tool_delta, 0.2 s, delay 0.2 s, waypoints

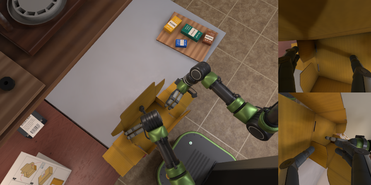R 151 1183 332, -60 46 -65, -6 -84 -53, 53, tips 0 -35 145, 12 35 146, -12 34 146. L 5 1192 208, -45 89 -13, 74 44 51, 126, tips 0 77 145, 12 -74 146, -12 -74 146. Base. Camera 1994, 0 95 31, 100 0 0

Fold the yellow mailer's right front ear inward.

R551507458556485546483t500508499i500493500m500493500 L497505509504499500500t500513493i500501501m500503502 B500500500
